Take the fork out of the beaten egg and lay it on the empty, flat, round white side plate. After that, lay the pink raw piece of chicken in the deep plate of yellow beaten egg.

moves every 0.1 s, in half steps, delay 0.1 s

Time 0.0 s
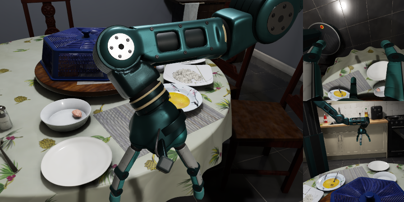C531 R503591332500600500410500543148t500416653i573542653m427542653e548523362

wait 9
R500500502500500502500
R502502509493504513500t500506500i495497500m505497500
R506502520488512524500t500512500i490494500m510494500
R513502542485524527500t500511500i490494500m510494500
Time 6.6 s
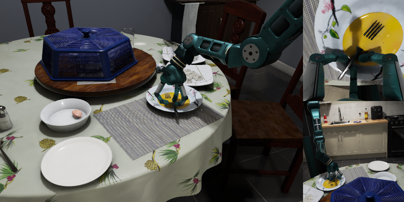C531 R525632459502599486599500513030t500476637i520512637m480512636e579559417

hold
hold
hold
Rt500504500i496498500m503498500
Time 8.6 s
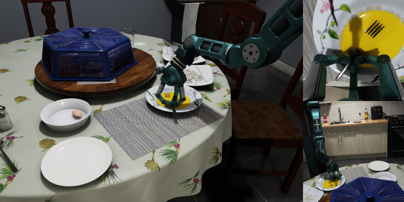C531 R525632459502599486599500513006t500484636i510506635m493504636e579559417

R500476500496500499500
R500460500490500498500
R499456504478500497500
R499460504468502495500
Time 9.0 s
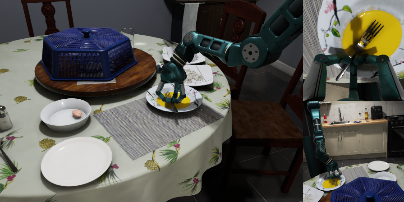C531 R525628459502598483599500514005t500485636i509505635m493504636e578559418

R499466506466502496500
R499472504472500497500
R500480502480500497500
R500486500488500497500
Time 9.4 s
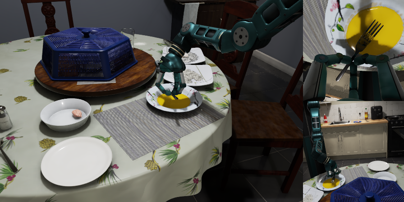C531 R525621459505592462599500513005t500485636i509505635m493504636e574551430

R500492498494500499500
hold
hold
hold
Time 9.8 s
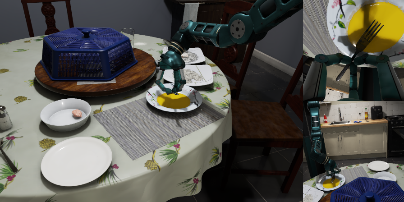C531 R525619459506590456599500513005t500485636i509505635m493504636e572548433

hold
hold
R500498500e501512496
Re503526495
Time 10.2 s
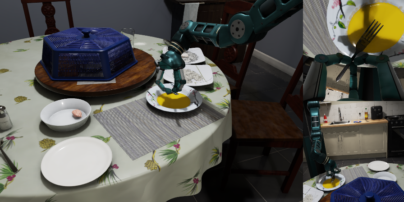C531 R525619459506590457599500513005t500485636i509505635m493504636e572548433

Re504534493
Re504538493
Re503542495
Re503544495
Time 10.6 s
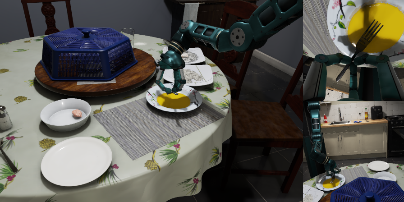C531 R525619459506590457599500513005t500485636i509505635m493504636e573554431

Re501544496
Re500544498
Re500542500
Re500540502
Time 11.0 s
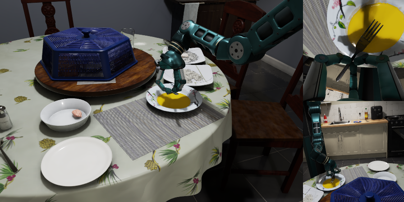C531 R525619459506590457599500513005t500485637i509505635m493504636e574564430

Re500536502
R500500500e497530503
Re497524503
Re498520501
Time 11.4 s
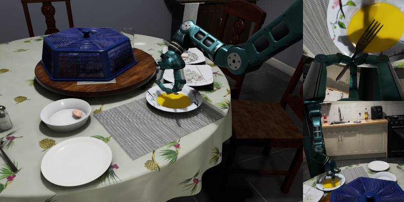C531 R525619459506590457599500513005t500485637i509505635m493504636e574572430

R500502500
hold
hold
hold
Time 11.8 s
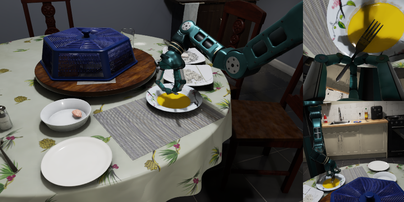C531 R525619459506590457599500513005t500485637i509505635m493504636e574574431

R484500482502500500500
R464500461506498501500
R443500437510498502500
R428500421512498503500
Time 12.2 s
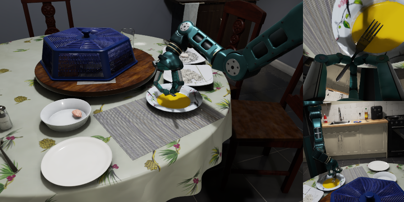C531 R522619456506591458599500513005t500485637i509505635m493504636e573576428

R424500414512498503500
R423500416512498503500
R423500416514498503500
R423500416514498503500
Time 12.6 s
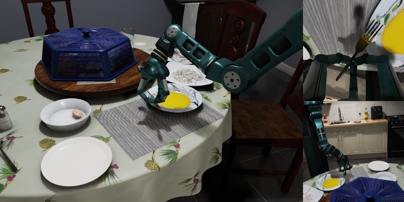C531 R506619439505594467599500515005t500485637i509505635m493504636e567580417

R423500416511498505500
R421498416511498505500
R423498416513498505500
R423500416513498505500
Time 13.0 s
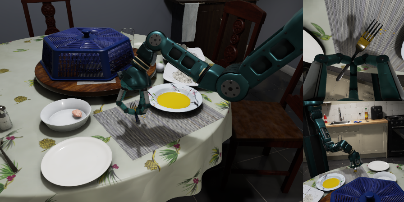C531 R490619421503597475599501517005t500485637i509505635m493504636e561580407

R424500414513498505500
R423498416511498505500
R424500414511498505500
R423500416513498505500
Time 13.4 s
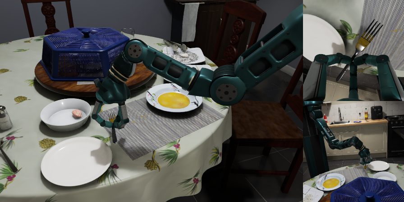C531 R473619403501599485598502518005t500485637i508505635m493504636e552577397

R425504419513498505500
R428512423511498505500
R443530437509500504500
R461544458507500504500
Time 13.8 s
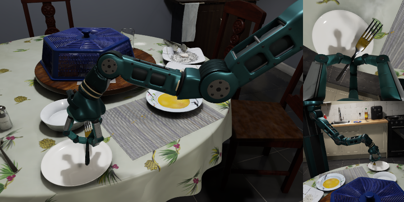C531 R457620386499600494598502520005t500485637i508505635m494504636e541568388

R480546479
R493538494
R501530502
R501524502
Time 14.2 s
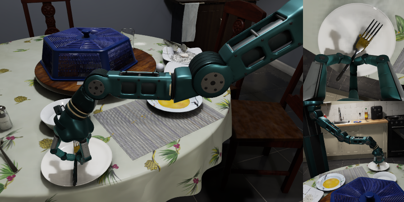C531 R452629380498600497598503520005t500485637i508505635m494504636e536563384

R501514502
hold
hold
R500500500
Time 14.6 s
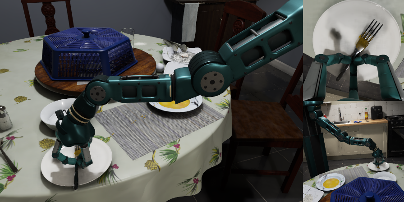C531 R452632380497600497598503520005t500485637i508505635m494504636e536562384

hold
R500500500
hold
R500504500t500499499i503501500m498501499
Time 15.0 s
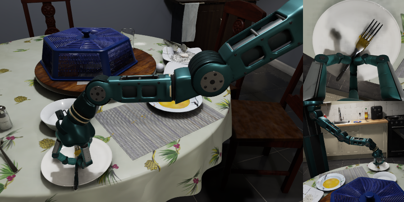C531 R452632380497600497598503520005t500485637i508505635m494504636e536562384

R500506500t500492500i511506502m488507501
Rt500486502i516509502m483510501
R500500500t500487501i514508502m483510502
R500488500501500504500m490506501
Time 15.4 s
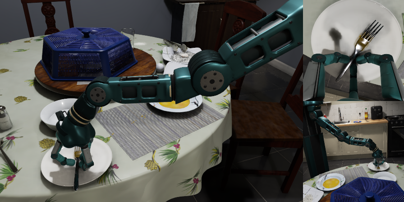C531 R452633380497600497598503520023t500478637i517510636m485509636e535562384

R500474500500500510500t500498499
R502460500500500518500
R504450501499500522500
R504452501499500520500
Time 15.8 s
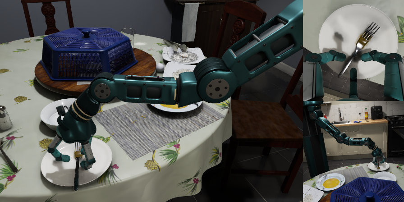C531 R452628380490599497597511520041t500471637i525514637m475515637e541568384

R502458500500500516500
R502470500499500512500
R502480499500500508500
R500490500
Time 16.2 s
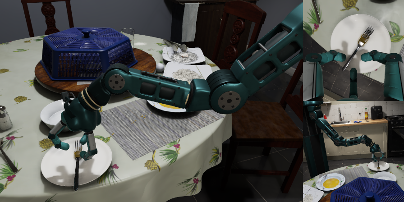C531 R452619380477597497595523520042t500471637i525515637m475515637e548575384

R500498500500500502500
hold
hold
hold
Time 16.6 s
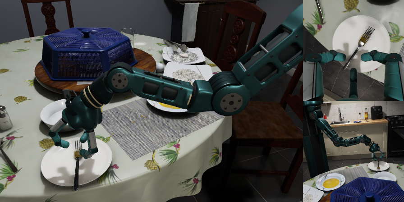C531 R452618380475597496595526520042t500471637i525515637m475515637e549576384

Rt500494506i506503506m494503506
Rt500477515i520512515m480512515
Rt500463516i532519516m468518516
Rt500458509i537521509m464521509
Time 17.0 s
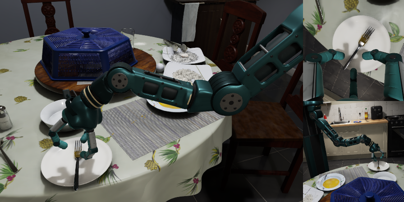C531 R452618380475597496595526520058t500463644i532518644m468519644e549576384

Rt500469502
Rt500481498i517510498m483510498
hold
Rt500497499
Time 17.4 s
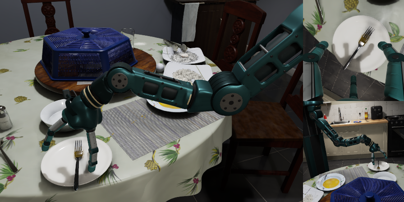C531 R452618380475597496595526520143t500419653i569540653m432539653e549576384

Rt500499500
hold
Re498504500
R500498500e496508501
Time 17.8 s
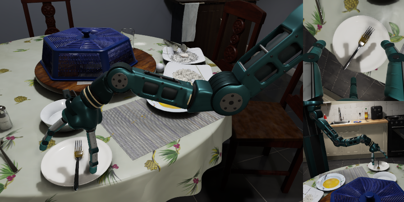C531 R452618380475597496595526520148t500415652i573542652m427542652e549576384

Re496510501
Re496512501
R500500500e496516501
Re494518501
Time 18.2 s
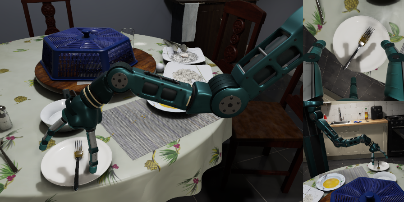C531 R452618380475597496595526520148t500415652i573542652m427542652e548578384

Re494520501
Re494522501
Re492526500
Re490528500
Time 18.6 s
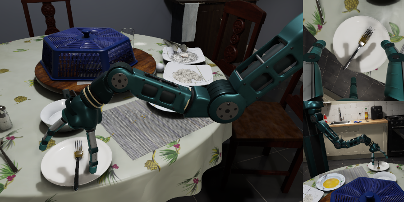C531 R452618380475597496595526520148t500415652i573542652m427542652e547582384

R500498500e489528502
Re487528501
Re487530501
Re485530501
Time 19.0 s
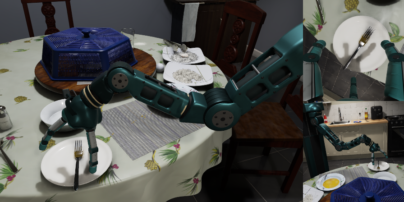C531 R452618380474597496594526520148t500415652i573542652m427542652e545588384

Re485528501
Re485526501
Re485526501
Re484526500
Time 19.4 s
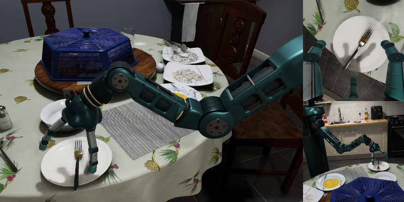C531 R452618380475597496595526520148t500415652i573542652m427542652e543595384

Re484526500
Re484524500
Re484522500
Re484522500
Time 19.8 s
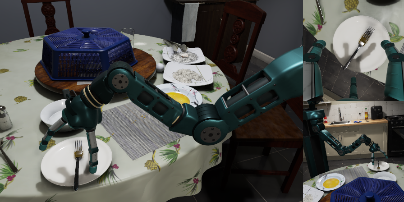C531 R452618380475597496595526520148t500415652i573542652m427542652e540600384

Re484522500
Re484522500
Re484520500
Re484520500
